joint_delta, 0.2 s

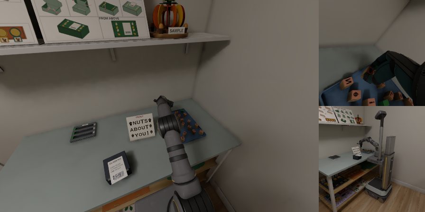R joints 2 56 -17 59 -33 39 84, 672 -210 81, 21 -8 -97, 37 -92 16, 11, tips 13 22 104, 13 54 105, 6 37 54. Torso joints 472. Base. Camera 21 127 677, 74 -28 -62, -36 -93 0

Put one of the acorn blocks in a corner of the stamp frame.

R491454548550493426411489t501509498i501492498m500500499
